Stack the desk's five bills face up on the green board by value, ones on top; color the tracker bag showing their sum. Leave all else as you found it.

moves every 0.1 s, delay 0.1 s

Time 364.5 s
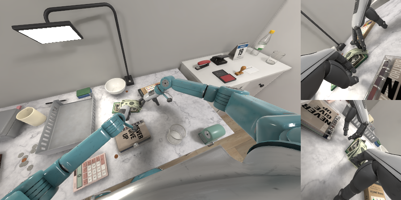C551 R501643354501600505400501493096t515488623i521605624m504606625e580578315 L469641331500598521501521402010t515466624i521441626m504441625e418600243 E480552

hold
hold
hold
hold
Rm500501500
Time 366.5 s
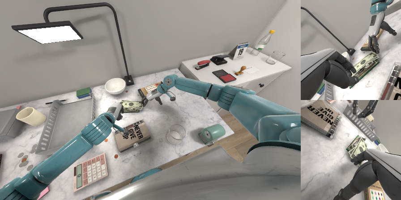C551 R506642355503600505400503494096t515488623i521605624m504607626e584576315 L463621322500596527501527404010t515466624i521441626m504441625e409596239 E480552

hold
hold
hold
R497499501
R494499501m500499500
R492499500
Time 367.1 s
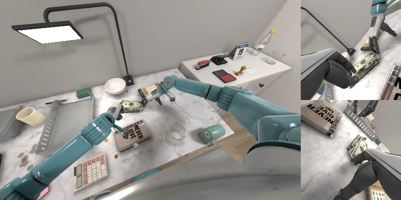C551 R505643355502600505400503494096t515488623i521605624m504607626e583577314 L463621322500596527501527404010t515466624i521441626m504441625e409596239 E480552

R493499499
R493499498
R493500498
R493500497
R494500498
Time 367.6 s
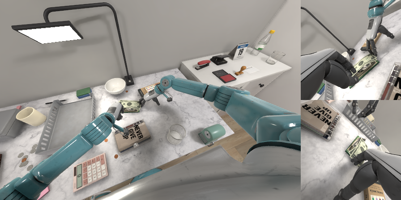C551 R502642354503600505400503494096t515488623i521605624m504606626e580577315 L464621322500596527501527404010t515466624i521441626m504441625e409596239 E480552

R496500498e498497502
Rm500501500
hold
R500500500
hold
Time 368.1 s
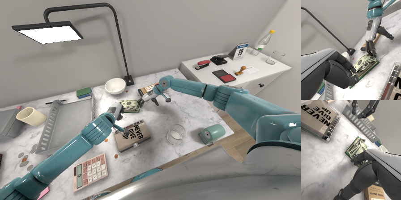C551 R500643353503600505400503494096t515488623i521605624m504606626e579577316 L463621322500596527501527404010t515466624i521441626m504441625e409596239 E480552

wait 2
Rm500501499
hold
L500500501t500502500i500497500m500498500
L498502509498500499500t500508500i500492500m500492500
L496504519494499498500t500513500i500487500m500487500
